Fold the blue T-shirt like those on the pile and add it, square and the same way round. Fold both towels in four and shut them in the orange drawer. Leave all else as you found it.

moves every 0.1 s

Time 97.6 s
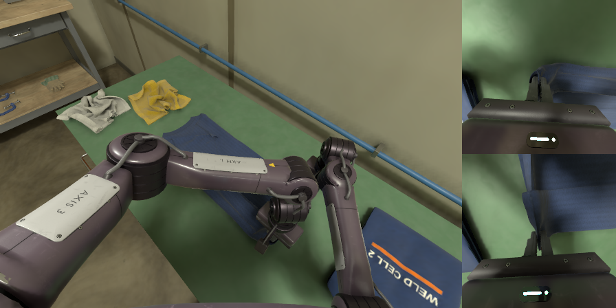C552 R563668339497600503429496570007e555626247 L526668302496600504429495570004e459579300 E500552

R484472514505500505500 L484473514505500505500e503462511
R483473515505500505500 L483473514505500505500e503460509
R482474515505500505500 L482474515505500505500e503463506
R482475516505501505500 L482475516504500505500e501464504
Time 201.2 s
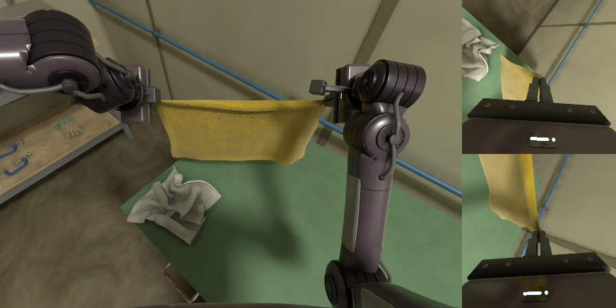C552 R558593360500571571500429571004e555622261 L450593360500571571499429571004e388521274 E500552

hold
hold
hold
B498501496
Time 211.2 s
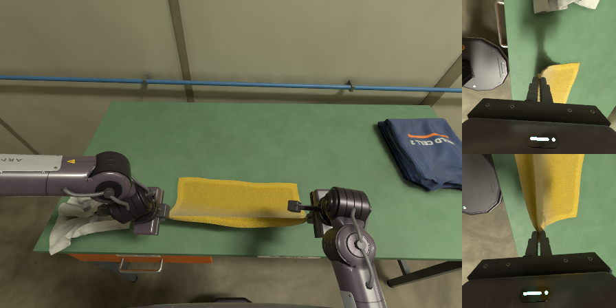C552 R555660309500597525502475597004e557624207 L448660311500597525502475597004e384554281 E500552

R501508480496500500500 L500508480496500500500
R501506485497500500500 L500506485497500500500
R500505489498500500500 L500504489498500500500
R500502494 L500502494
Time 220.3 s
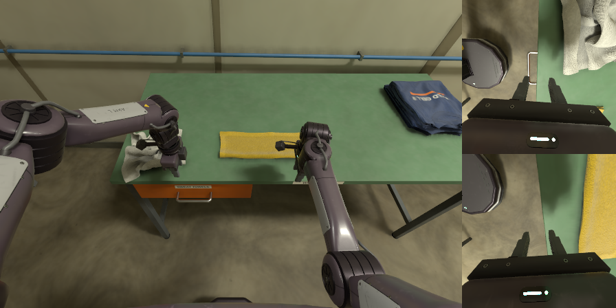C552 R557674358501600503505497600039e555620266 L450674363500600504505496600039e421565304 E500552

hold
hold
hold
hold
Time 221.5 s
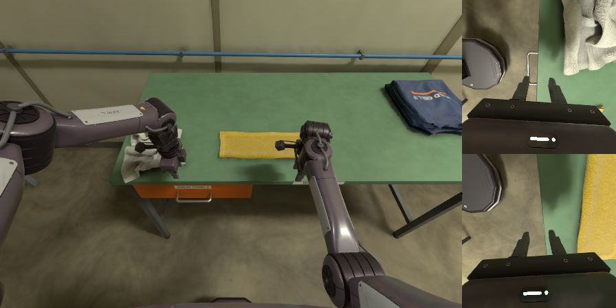C552 R556673357501600503503497600039e554621264 L449675361500600506505494600039e416564301 E500552

R495483499499492500500 L500502485511499500504
R494480500499489500500 L500505482514499499500
R494478500499487500505 L502506480516498499505
R493478499499487500500 L503506480517498500500
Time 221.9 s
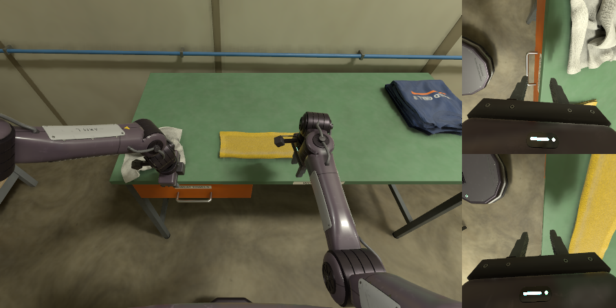C552 R554664357501600501486499599044e555620266 L450677353500596527502473596045e403564295 E500552

R492480498499487500500 L505505483517499500500
R492483498499486501500 L506507485517499499500
R492485498499484501500 L507508487518500499503
R492485498500483500500 L509508488518500500500e495518491
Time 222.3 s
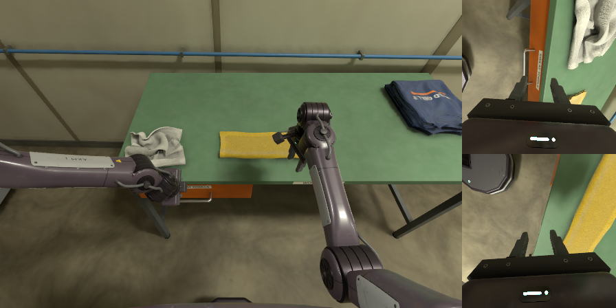C552 R550657357500600500464500593044e553619267 L452680347501586551501449586048e397568291 E500552

R491486496500483500500 L510508489517500500500e499522492
R490487494500483500500 L511509489517500500500e505522496
R491489494500484500500 L512509490517500500500e514522502
R492491494500486500500 L511508492516500500500e519522504
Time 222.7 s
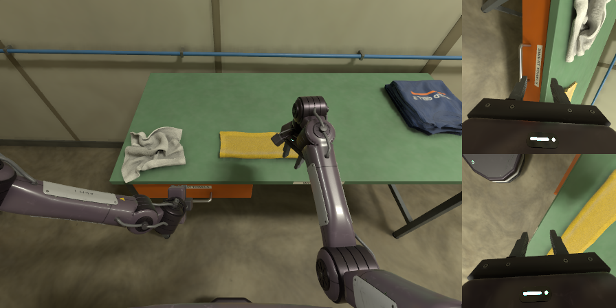C552 R546651355500600500441500581044e552619267 L457684343500570571501429570048e399578289 E500552

R493494494500488500500 L510507495513500499500e520521504
R494496495500491500500 L509505497510500499500e518517503
R496498496500494500500 L507502498507500500500e514513502
R498499498500497500500 L504500498504500500500e507507501
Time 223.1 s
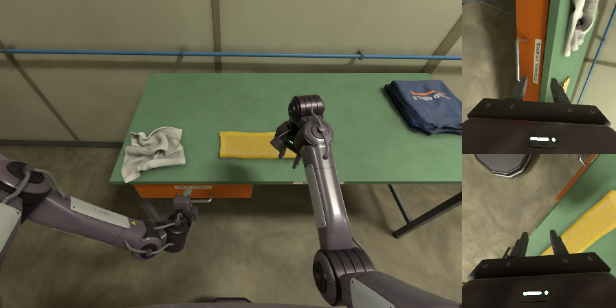C552 R543649353500600500430500572044e550620266 L460687341500559581500419559048e406585290 E500552

hold
hold
R501499499
L500500499
R501503499e499502502 L500504499e500505499
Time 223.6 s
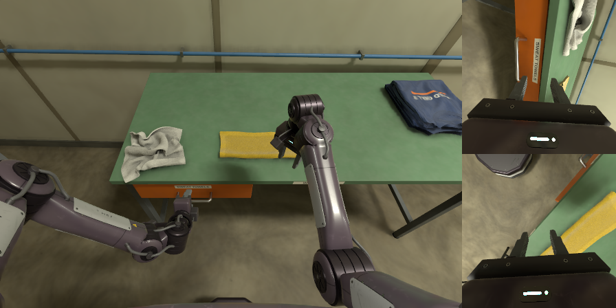C552 R543649353500600500430500571044e550620266 L460687341500557582500418557048e407586290 E500552

R501511499e499510502 L500511499e500512499
R500519498e500517502 L501518499e500519499
R500524499e500520501 L501524499e501524499
R500525499e500520502 L500525499e501525499
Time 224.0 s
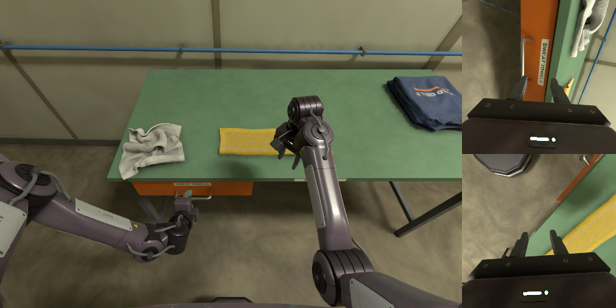C552 R543650353500600500430500571044e550620266 L460688341500557582500418557048e408587290 E500552

R500522499e500520502 L500522499e500523499
R501520499e500519502 L501519499e500521499
R501518499e500518502 L501518499e500520500
R500518499e500518503 L500518499e499520500
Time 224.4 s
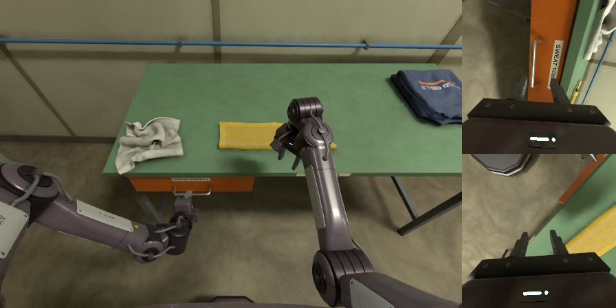C552 R543651353500600500430500571044e550620266 L460689341500557582500418557048e408587290 E500552

R500517499e500519503 L500517499e499519500
R500514499e500518504 L500513499e497517500
Re500511504 L500506499e497510500
L500501499
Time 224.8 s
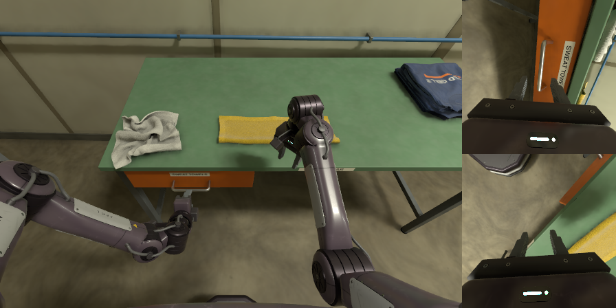C552 R543650353500600500430500571044e550620266 L460687341500557582500418557048e407586290 E500552

hold
hold
R501501499
hold
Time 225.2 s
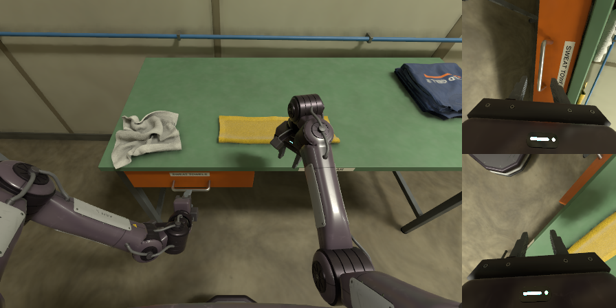C552 R543649354500600500430500571044e550620266 L460687341500557582500418557048e407586290 E500552

L500500501
L500501503
L500502503500500500493e498506496
L500502504e498507495
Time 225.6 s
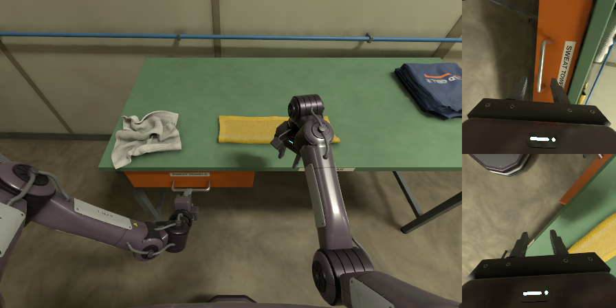C552 R543649354500600500430500571044e550620266 L460688342500558582500418558048e407587290 E500552

L499502504500499500500e498506495
L500502504e499505496
L500502503e500506496
L500501505e500505497
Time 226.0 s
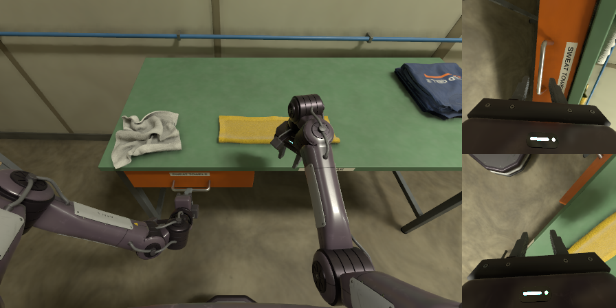C552 R543649354500600500430500571044e550619266 L460689344500558582500418558041e406589288 E500552

L500502504500500500494e500505497
L500503503e500506496
L500502504e500506496
L500501504e501505498
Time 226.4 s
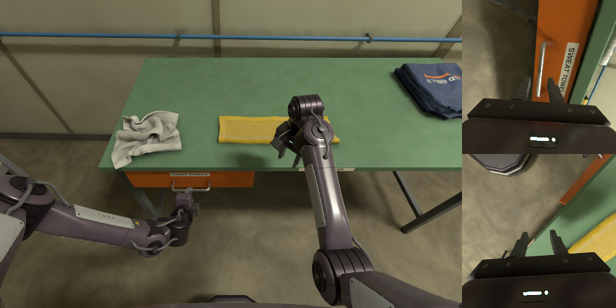C552 R543649354500600500430500571044e550620266 L460690347500558582500418558035e406591286 E500552

L500502504500499500500e501505497
L500502504e501506497
L500502504e501506497
L500502504
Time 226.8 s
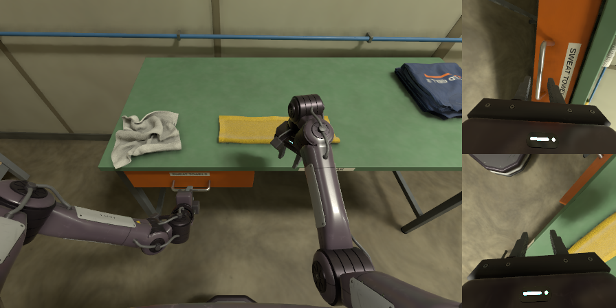C552 R543649353500600500430500571044e550620266 L460691349499558582499418558035e406593285 E500552

L500502503
L501502504
L501502504
L500502504
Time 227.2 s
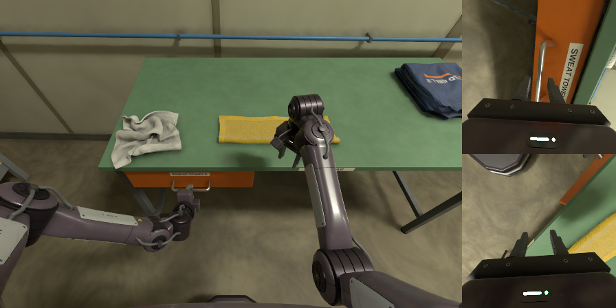C552 R543649354500600500430500571044e550620266 L460693351499558582499418558035e407594285 E500552

L500503503500500500497
L500503503
L500502503
L500502504
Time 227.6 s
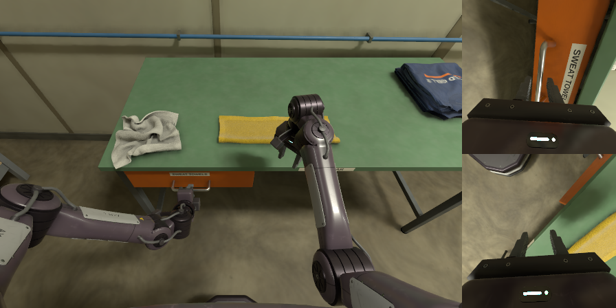C552 R543649354500600500430500571044e550620266 L460694353499558582499418558032e408595285 E500552

L500503504
L500503504
L500502503
L500502503
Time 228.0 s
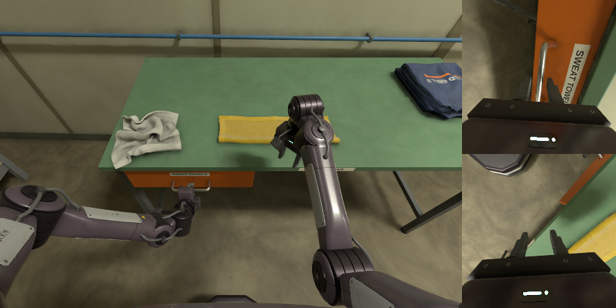C552 R543649354500600500430500571044e550620266 L459696355499558582499418558032e409596285 E500552

L501502503
L501502503
hold
hold
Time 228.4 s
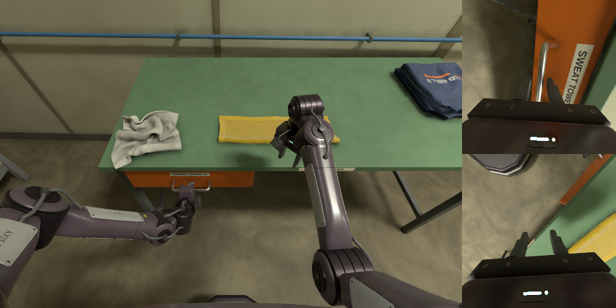C552 R543649353500600500430500571044e550620266 L460697356499558582499418558032e410596285 E500552

L500499499
hold
L500499499500500500468
hold
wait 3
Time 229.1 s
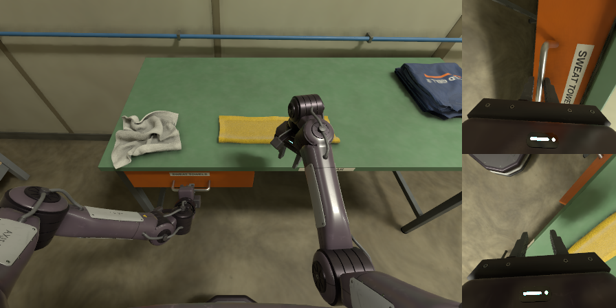C552 R543649354500600500430500571044e550620266 L459697357499558582499418557013e410596285 E500552

hold
L500501498
L500501498500500500500
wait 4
L500501497
L500501495
L500501493
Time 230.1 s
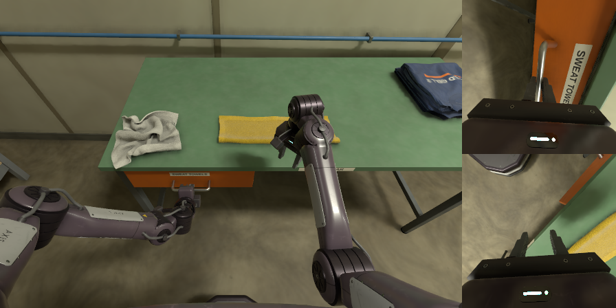C552 R543649354500600500430500571044e550620266 L459697357499557582499418557012e410596285 E500552

R500499498 L500501489
L500501484
L501501479
L501501476
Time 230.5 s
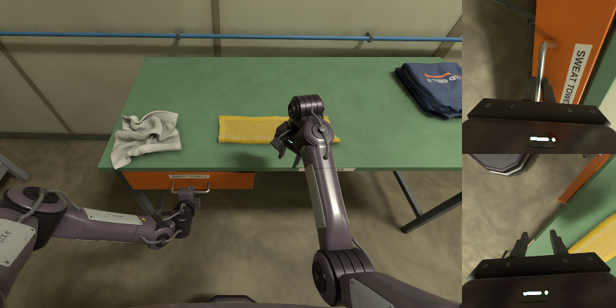C552 R543649353500600500430500571044e550620265 L459696353499557582499418557012e409596283 E500552

L501501475
L501501475
L501501475
L501501474
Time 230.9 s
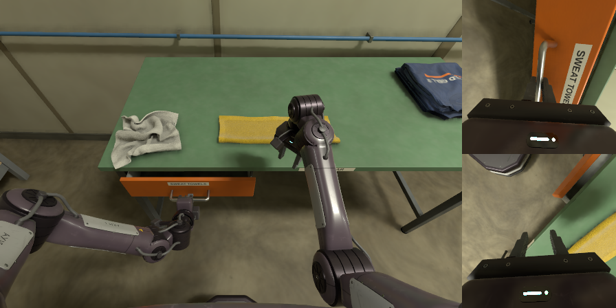C552 R543649353500600500430500571044e550620266 L459696345499557582499418557012e408596283 E500552

L501501474
L501501474
L501501474500500501500
L501501474
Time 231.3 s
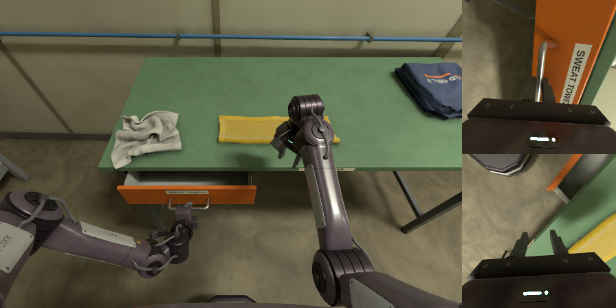C552 R543649353500600500430500571044e550620266 L460696336499556583499417556012e408597282 E500552

L501501474
L501501474
L502501474499499501500
L502501474
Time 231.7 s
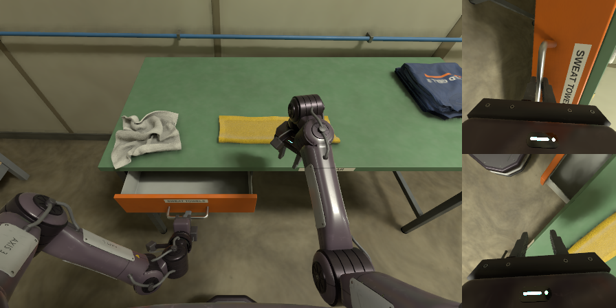C552 R543649353500600500430500571044e550620266 L460696328498556583500417556012e409599282 E500552

L502501474
L502501473
L502501474500500501500
L502501474
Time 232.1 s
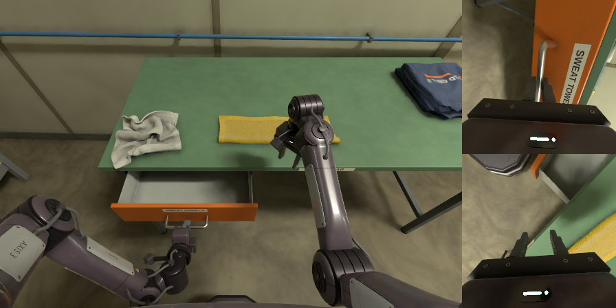C552 R543649353500600500430500571044e550620266 L460696320498555583500417555012e412601281 E500552

L502501474
L503501473
L503501474
L503501474
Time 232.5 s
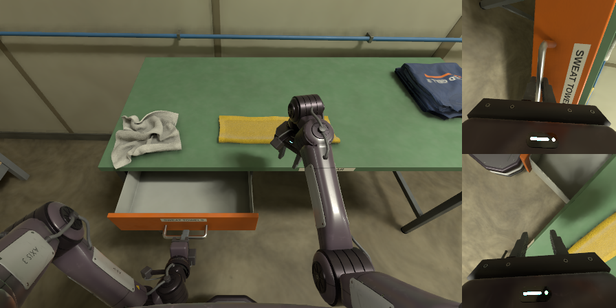C552 R543649353500600500430500571044e550620266 L460696311497555584500416555012e415605279 E500552

L503501474
L503502475
L503502482
L503502489
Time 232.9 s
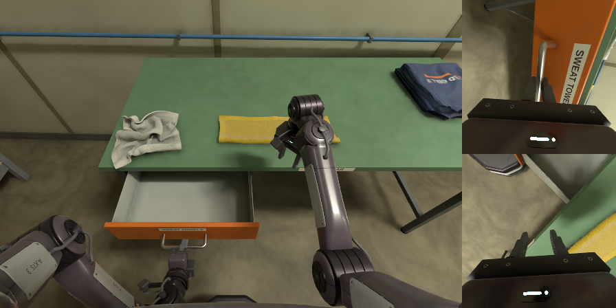C552 R543649353500600500430500571044e550620266 L460697304497555584500416555012e416609275 E500552

hold
hold
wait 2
B499500500
B497500500
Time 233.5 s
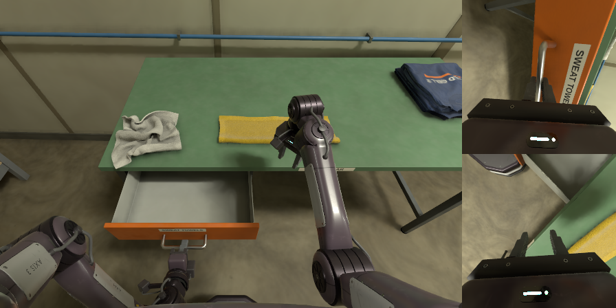C552 R543649353500600500430500571044e550620266 L460696304497555584500416555012e416609275 E500552

B494500500
B490500500
B488500500
B487500500
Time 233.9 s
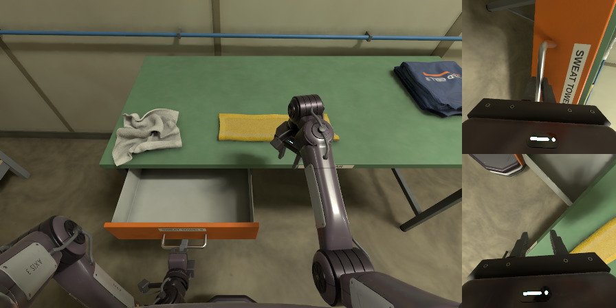C552 R543649353500600500430500571044e550620266 L460696304497555584500416555012e416609275 E500552

B486500500
B486499500
B487499500
B488500500
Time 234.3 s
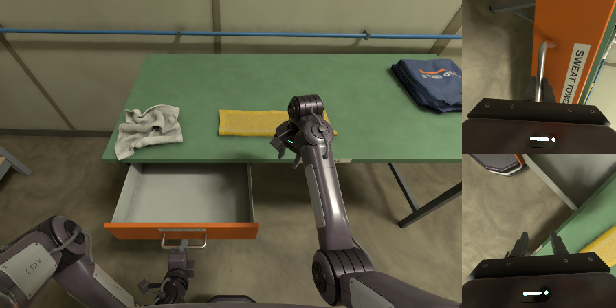C552 R543649354500600500430500571044e550620266 L459697304497555584500416555012e416609275 E500552

B489500500
B492500500
B495500500
hold
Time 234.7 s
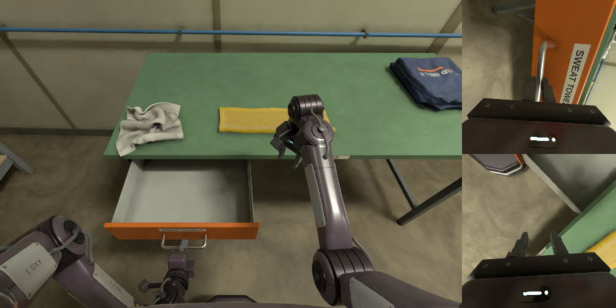C552 R543649354500600500430500571044e550620267 L459697305497555584500416555012e416609276 E500552

hold
hold
hold
hold
L501499499500500500500
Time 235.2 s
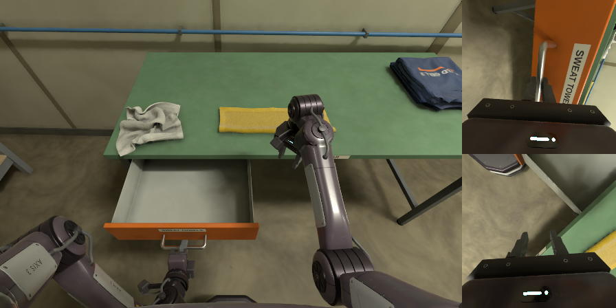C552 R543649354500600500430500571044e550620266 L459697304497555584500416555012e416609275 E500552

hold
hold
hold
L500499499
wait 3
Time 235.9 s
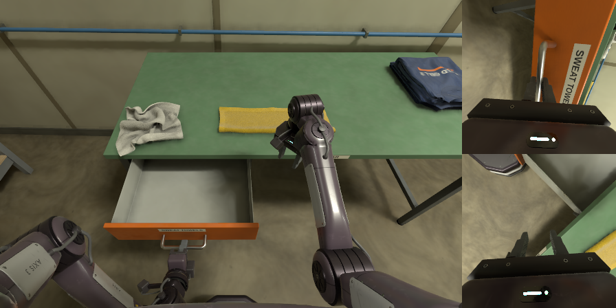C552 R543649354500600500430500571044e550620267 L459696304497555584500416555012e415609275 E500552

L500499499500500500520
hold
hold
hold
hold
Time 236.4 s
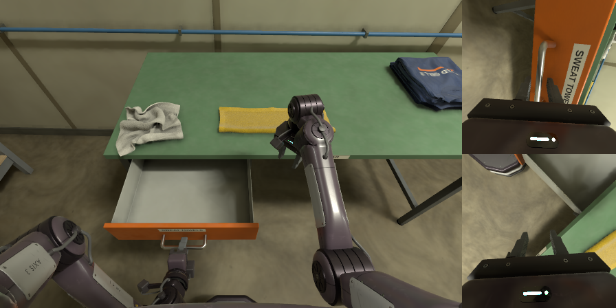C552 R543649354500600500430500571044e550620267 L459696304497555583500416555032e415609275 E500552

hold
hold
Le491503491
L501499499e484505482
Le484505480
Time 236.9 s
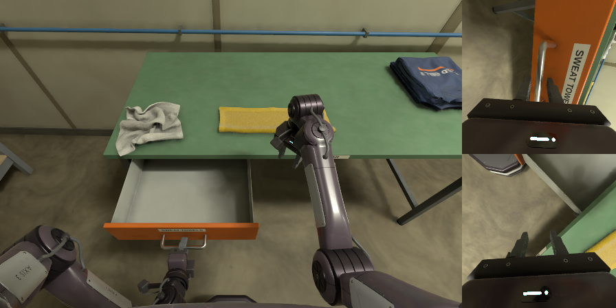C552 R543649354500600500430500571044e550620267 L459696304497555583500417555032e412610271 E500552

Le486505480
Le487505480
Le489504480
Le490504480
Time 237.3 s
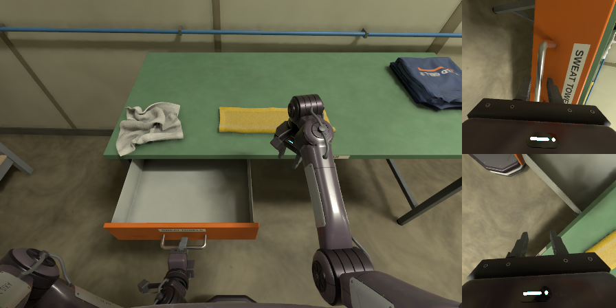C552 R543649354500600500430500571044e550620267 L459696304497555583500417555032e406612262 E500552

Le491504480
Le492504479
Le494504479
Le495504479
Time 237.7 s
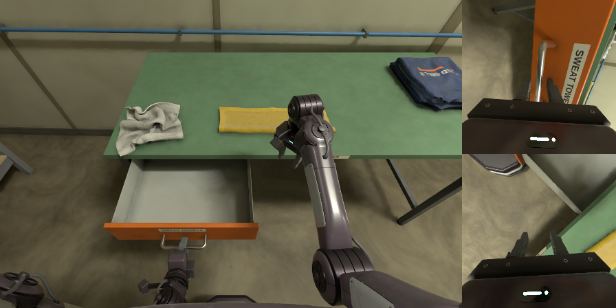C552 R543649354500600500430500571044e550620267 L459696304497555583500417555032e403614253 E500552

Le496504479
Le497503479
Le498503479
Le499503478
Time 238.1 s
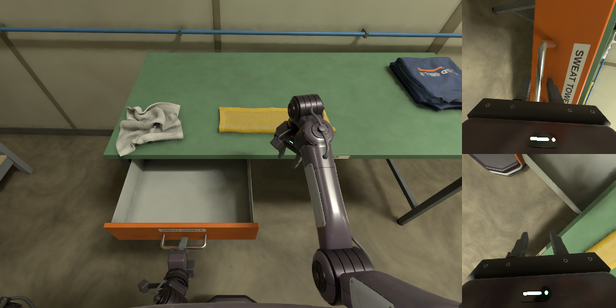C552 R543649354500600500430500571044e550620267 L459696304497555583500417555032e401615244 E500552

Le500503478
Le501503479
Le502503479
Le503502478
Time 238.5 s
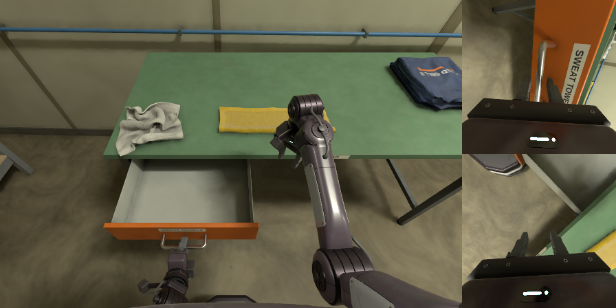C552 R543649354500600500430500571044e550620267 L459696304497555583500417555032e401616234 E500552

Le505502478
L501498496
L501495491e500500490
L501492485e498498490
